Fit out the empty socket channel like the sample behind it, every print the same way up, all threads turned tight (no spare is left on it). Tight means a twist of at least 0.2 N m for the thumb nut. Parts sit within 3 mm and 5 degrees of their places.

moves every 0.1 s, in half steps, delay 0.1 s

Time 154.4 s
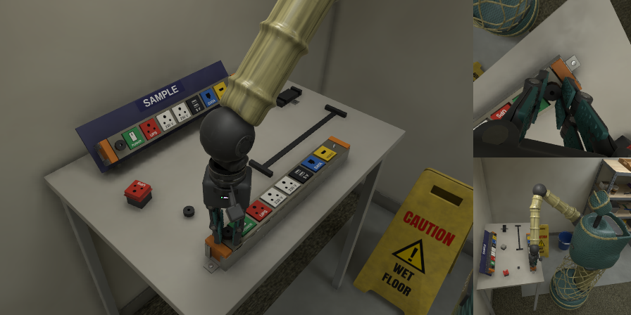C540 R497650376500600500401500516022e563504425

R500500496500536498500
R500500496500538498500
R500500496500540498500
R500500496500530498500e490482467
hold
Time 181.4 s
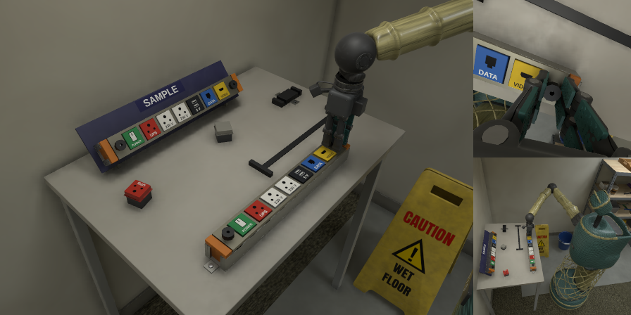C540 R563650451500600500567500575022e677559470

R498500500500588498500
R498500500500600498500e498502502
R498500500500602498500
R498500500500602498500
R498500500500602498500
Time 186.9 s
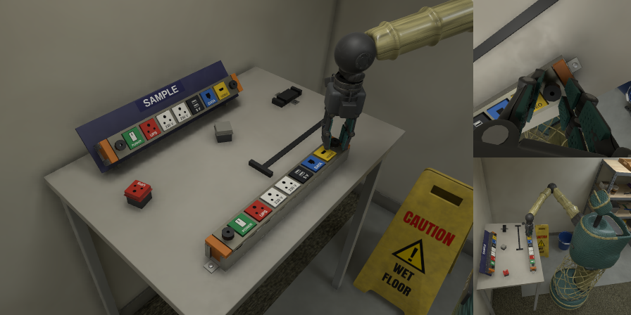C540 R563650451500600500598500520033e677559470

R498498500500396500500e500500500
R498498500500398500500
R500500498500398502500
R500498498500398502500e502504500
R500500498500408500500
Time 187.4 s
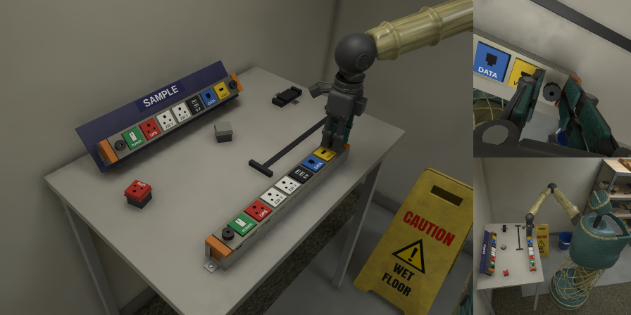C540 R563650451500600500531500595033e677560470

R498500500500432500500
R498500500500466500485
R500498498500506500500
R500498498500544500500
R500498500500578500500e502502498
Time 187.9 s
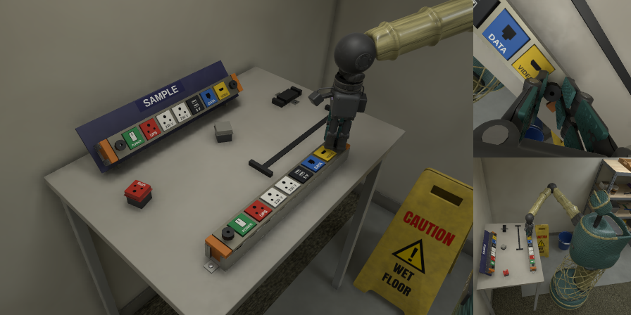C540 R563650451500600499531501595023e677559470

R500498500500598498500
R500498500500604498493e502502500
R500498500500602498504
R500498500500602498500e500504502
R498498500500604498500
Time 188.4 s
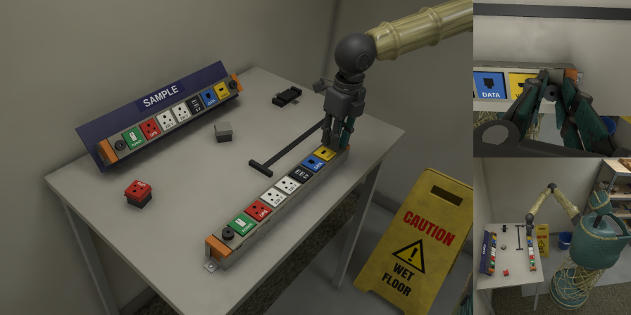C540 R563650451500600499592500539022e677560470

R498498500500604498500
R498498500500602498500
R498498500500602498500e500500500
R500498500500604498500
R498498500500604498500
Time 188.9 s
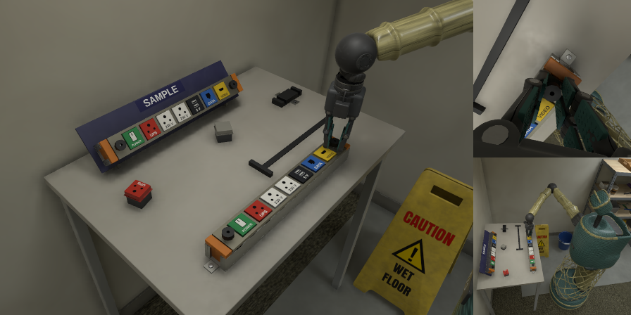C540 R563650451499600500578501438022e678560470

R498498500500602496500e494496502
R498498500500602496500
R498498500500602498500
R498498500498602498500e498502502
R498498500498604498500
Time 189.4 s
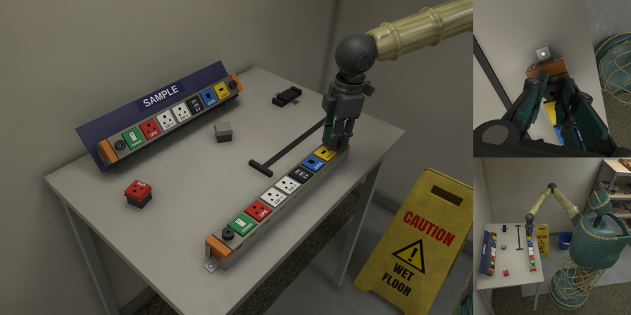C540 R563650451500600500504500400022e677559470

R498498500500604500500
R498498500500604500500
R498496500498602498500e500500500
R498496500500602498500
R498496500500604500500
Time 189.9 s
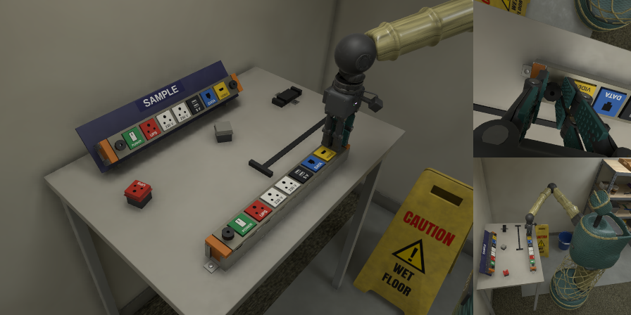C540 R563650451500600500420500440022e677559470

R498496500500604500500e502500500
R498496500500602498500
R498496500500602500500
R498496500500604500500e500500498
R498496500500604498500
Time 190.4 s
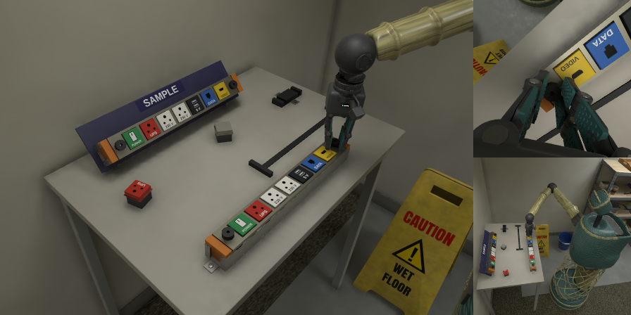C540 R563650451500600500405500532022e677559470

R498496500500600498500e500500500
R498496500500582498500
R498496500500558498500
R498496500500532498500
hold
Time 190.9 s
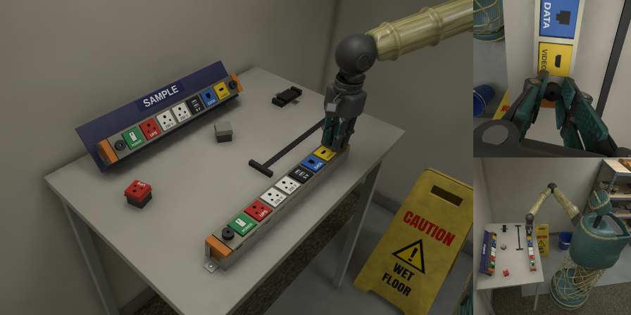C540 R563650451500600500444500583022e677559470

R498496500500502500500
hold
R498496500500498500511
R498496500500484500500
R498496500500466500500
R500500498500438500500e500506502
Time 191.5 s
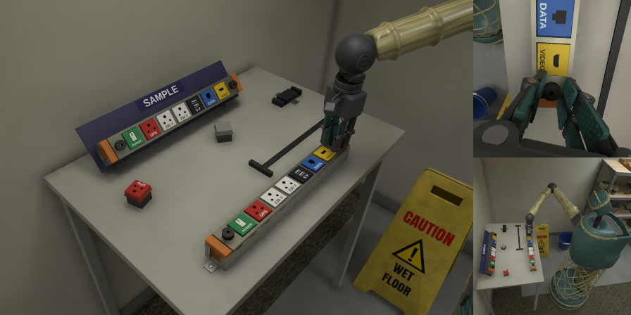C540 R562650451500600500439500579033e677558470

R500500498500412500500
R500500498500400500500
R500498500500398502500
R500498498500398502500e504504498
R500500498500396500500
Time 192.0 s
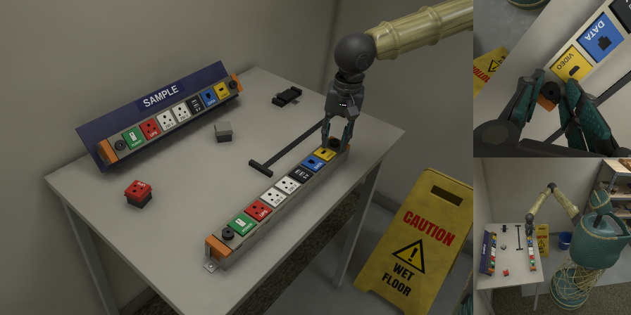C540 R562650451499600500400500507033e677559470

R500500498500396500500e498506502
R498500500500398500500
R500500498502398502500
R500500498502396502500
R500498500500396502500e502502498
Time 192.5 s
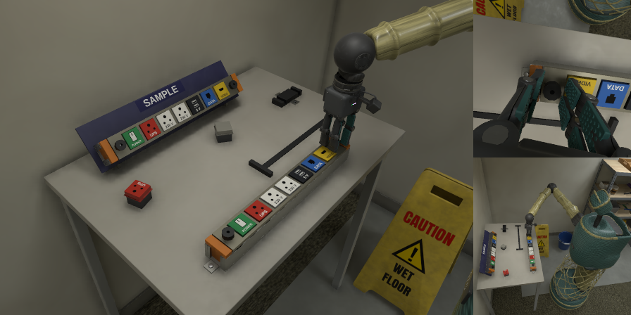C540 R563650450500600500446500416033e677559470

R498498500500398500500
R500498500500398500500e500502500
R500498498500396500500
R500500498500396502500
R498500498500398502500e502502500
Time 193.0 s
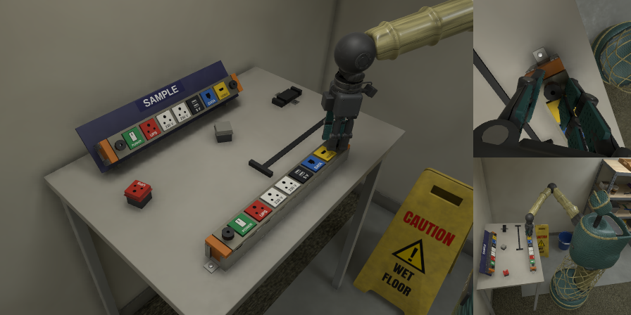C540 R563650451500600500529500404033e677559470

R500500498500398500500
R500500500502398500500
R500498500500396502500e502504500
R500498498500396502500
R500500498500398502500
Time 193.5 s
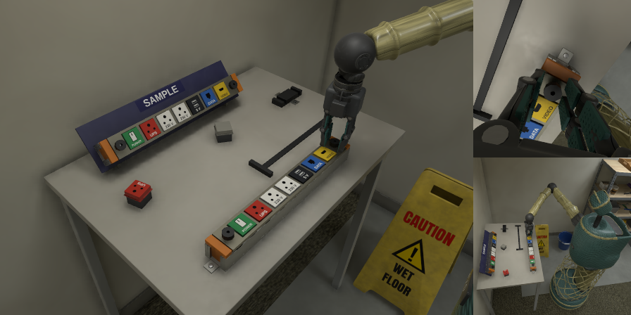C540 R563650451500600499595500469033e677559470

R498500498500398502500e500504500
R498498500500398500500
R500498500502398500500
R500498498502396502500e502500498
R500500498500396502500
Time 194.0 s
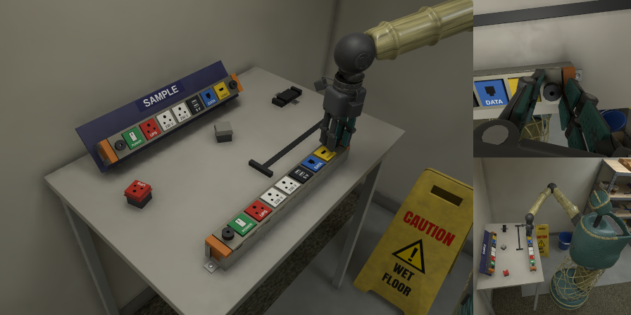C540 R563650451500600500580500561033e677559470

R500500500500398500500e502508502
R498500500500404500500
R498500500500426500500
R500498498500458500485
R500498498500500500500
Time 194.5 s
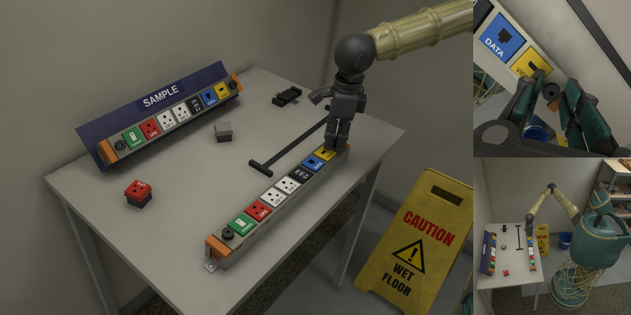C540 R562650451500600500510500599033e677559470

R500500498500538500500
R500500500500572500500
R500500500500594500500e502504498
R500500500500602500493
R500500500500604498504
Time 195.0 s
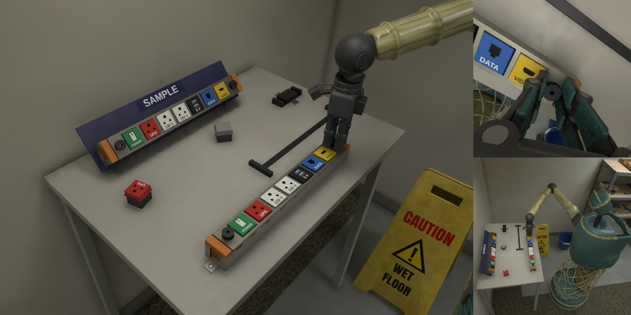C540 R563650451500600500560500580022e678560470

R500500500500602498500e498500502
R498500498500602498500
R500500498500604500500
R500500498500604498500
R498500498500602498500e500504502
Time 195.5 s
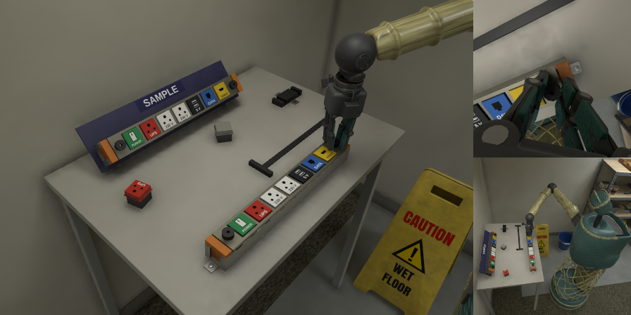C540 R563650451500600500600500495022e677559470

R498500498500602498500
R498500498500604500500
R498500498500604498500
R498500498498604498500e498500500
R498500500498604500500
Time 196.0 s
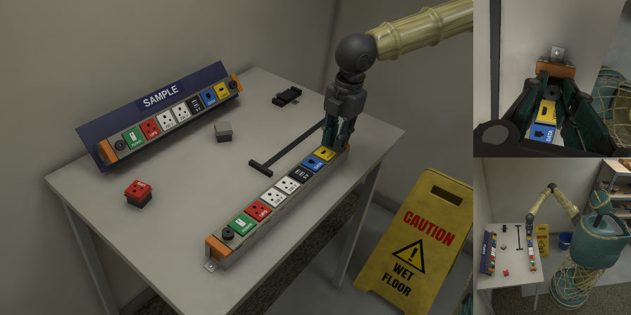C540 R563650451500600500553500415022e677559470

R498498500500602500500
R498498500500602498500e498502502
R498498500500602498500
R498498500500604500500
R498498500500604500500
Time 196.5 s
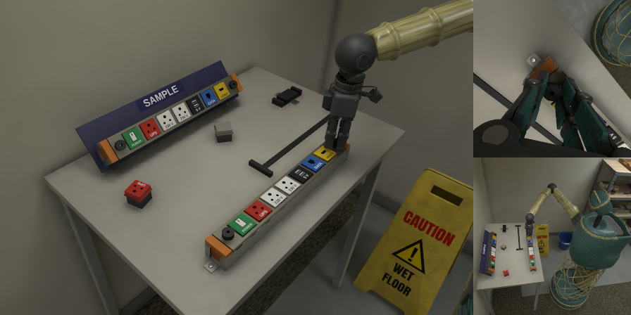C540 R563650451500600500461500408022e677559470

R498498500500602500500
R498498500500604500500e502504500
R498498500498604498500
R498498500498602498500
R498498500500604500500
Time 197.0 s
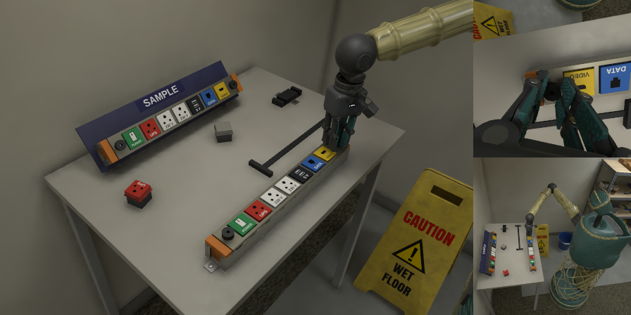C540 R563650450500600499402500480022e677559470

R498498500500604500500e500500498
R498498500500602498500e500502500
R498498500500602498500
R498498500500588498500
R500498500500564498500e500504502
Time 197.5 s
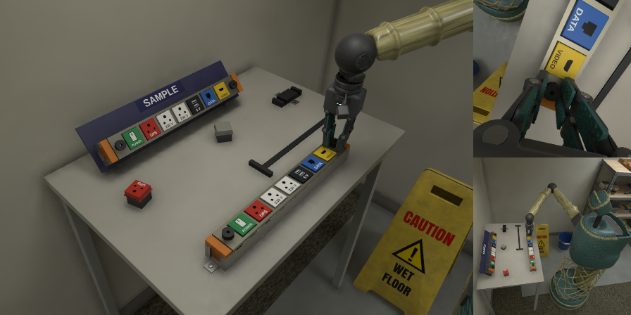C540 R563650450500600500427500568022e677558470

R500498500500538498500
hold
hold
R500498500500496500511
R500498500500482500500
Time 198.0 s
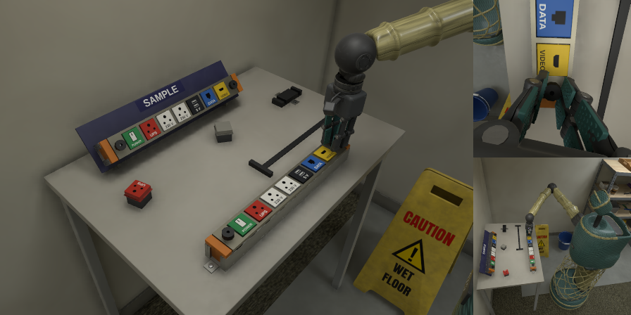C540 R563650450500600500445500583022e677559470

R500498500500462500500
R498500500500432500500
R498500498500408500500
R500498498500398500500e500500500
R500498498500398502500
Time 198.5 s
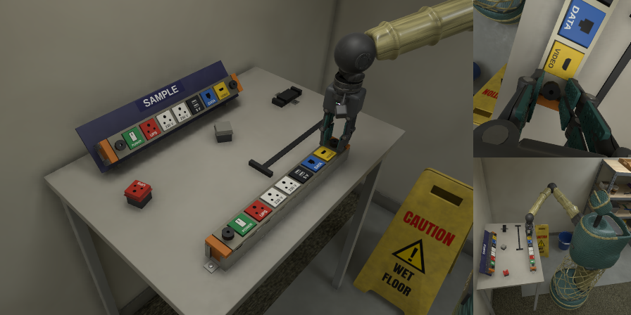C540 R562650451500600500408500540033e677559470

R500500498500398502500
R500500498502396500500e498502502
R500500498502398500500
R500500500500398502500
R500498500500396502500
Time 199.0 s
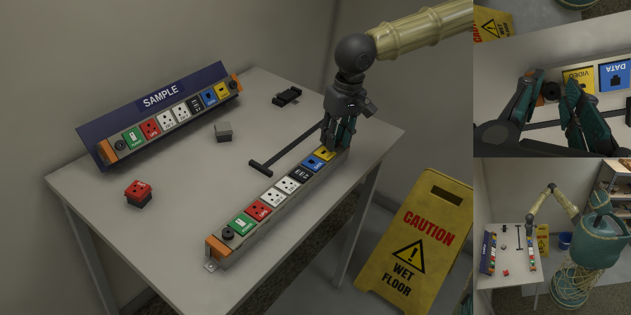C540 R563650450500600500415500448033e677559470

R500498500500398500500e500502500
R498500498500398500500
R498500498500396502500
R500498498500396502500e502502500
R500500498502398500500
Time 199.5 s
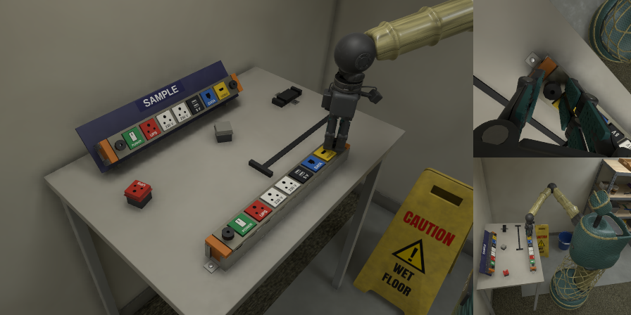C540 R562650451500600499495499400033e677559470

R500500500502398500500
R498498500500396502500e502506500
R500498500500398502500
R500500500500398502500
R500500498500396500500
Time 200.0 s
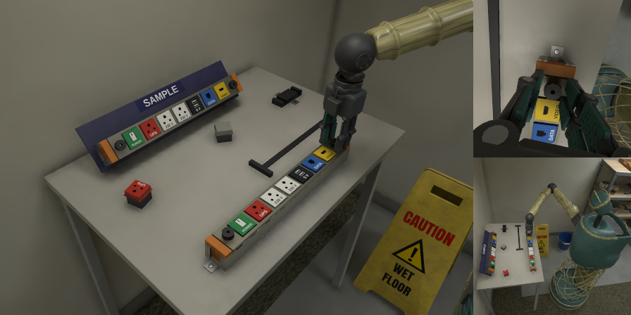C540 R563650451500600500579500438033e677559470

R498498498500396500500e500502500
R498498498500398502500
R500500500500398502500
R500498500502398502500
R498498498502396502500e500502500
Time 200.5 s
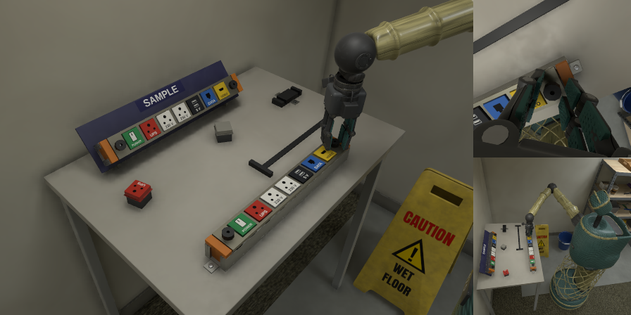C540 R563650451500600499595500530033e677559470

R500500498500396500500
R500500500500398500500
R500500500500398502500e504506500
R500498498500408502500
R500500498500430500500
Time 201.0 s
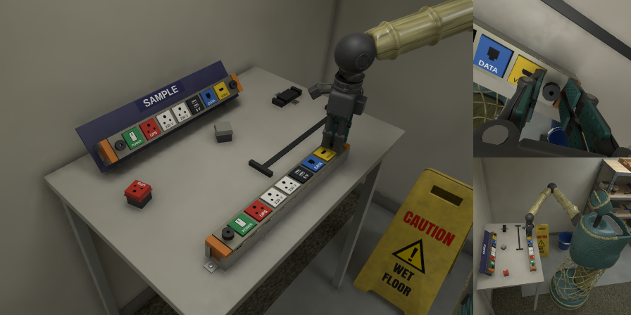C540 R563650451500600499531501595033e678560470

R498500498500466500485
R498500498500508500500
R500498498500546500500
R500498500500576498500e500502500
R500498500500596498500
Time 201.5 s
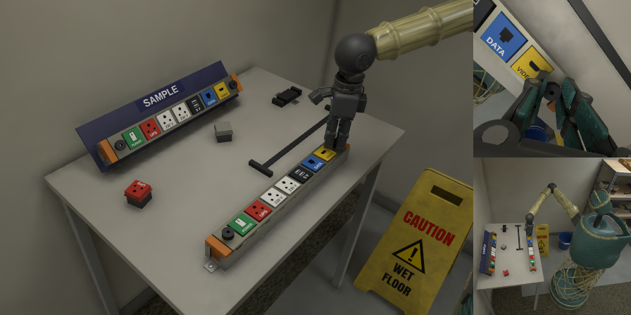C540 R563650451500600500531501595022e677559470

R500498500500604498494
R500498498500604500500e500502500
R500498498500602498500
R500498498500602498500
R498498498500604498500e498500500
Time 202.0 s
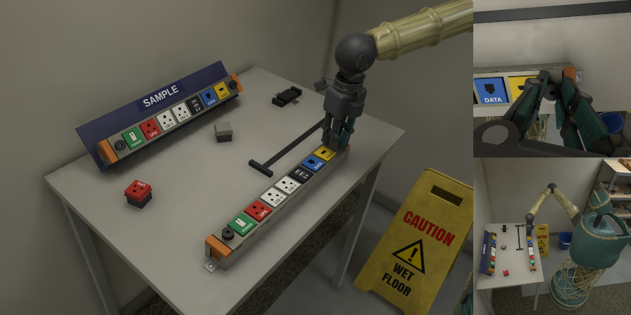C540 R563650451500600499595501530022e677559470

R498498498500604498500
R498498498500604498500
R498498498500602498500e496500502
R498498498500602498500
R498498500498604498500
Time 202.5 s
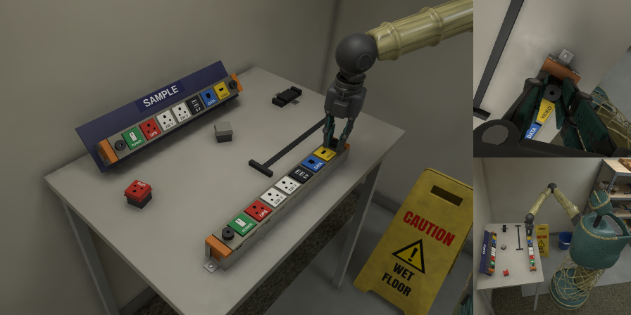C540 R563650451499600500579501439022e678560470

R498498500498604498500
R498498500500604498500e498498500
R498498500500602498500
R498498500500602498500
R498498500500602500500e500500500
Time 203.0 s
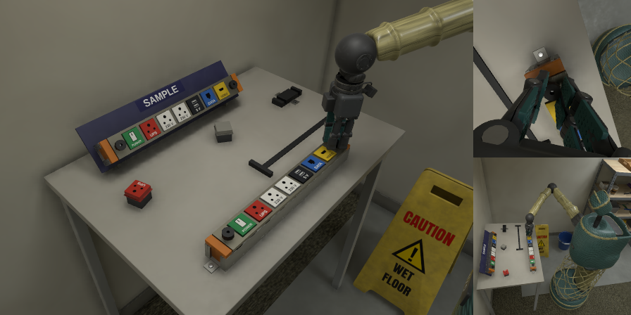C540 R563650451500600500494500400022e677559470

R498498500500604500500
R498498500500604500500e500502500
R498498500500602500500
R498498500498602498500
R498498500498604498500e500502502
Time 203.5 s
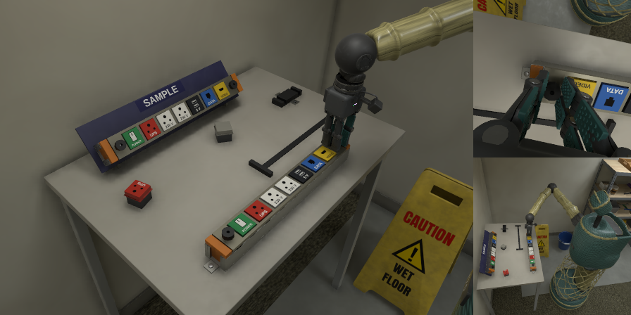C540 R563650450500600500415500448022e677558470

R498498500500604500500
R498498500500604500500
R498498500500604498500e500498500
R498498500500602498500
R498498500500600498500
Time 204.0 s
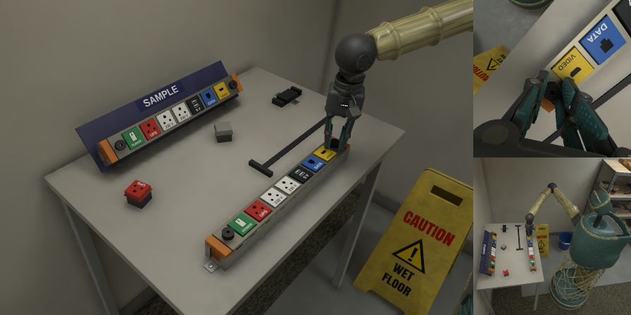C540 R563650450500600500409500541022e677559470

R498498500500584498500e498500502
R498498500500558498500
R500498500500532498500
R500498500500512500500
hold
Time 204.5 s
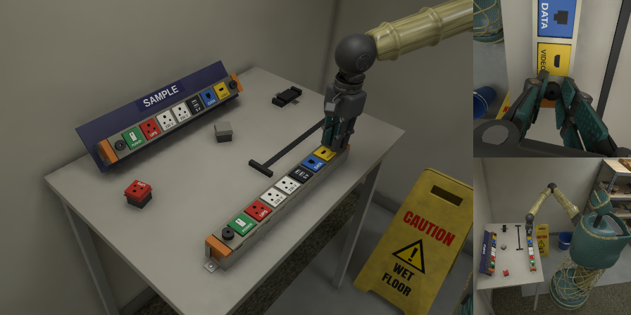C540 R563650451500600500445500583022e677559470

hold
R498498500500482500511
R498498500500462500500
R498498500500434500500
R500498498500408500500e502504500
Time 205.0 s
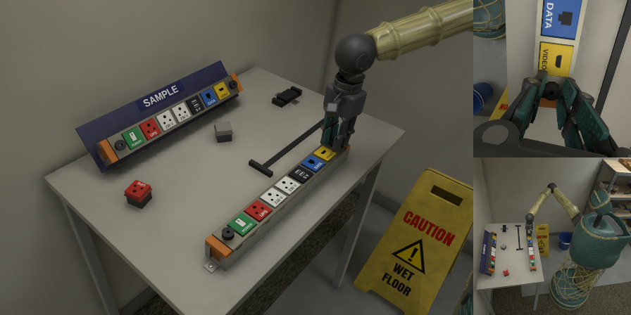C540 R562650451500600500430500571033e677558470

R500498498500398500500
R500500498500396502500
R500500500500394502500
R500500498500396500500e502506502
R500500498500396500500
